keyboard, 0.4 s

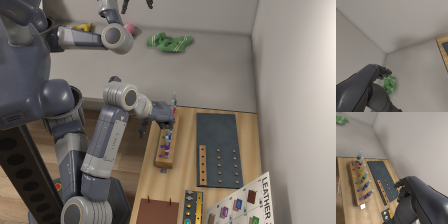R -30 760 664, 0 100 0, 84 0 54, 67, tips 15 -9 123, 15 103 124, 6 44 75, -10 40 66, -21 39 59. L -125 659 1223, 0 100 0, -91 0 -40, 96, tips 15 12 123, 21 -106 124, 4 -106 125, -13 -107 122, -28 -104 102. Base. Camera 1041, 0 72 69, 100 0 0

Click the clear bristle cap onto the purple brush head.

R> s1 z5
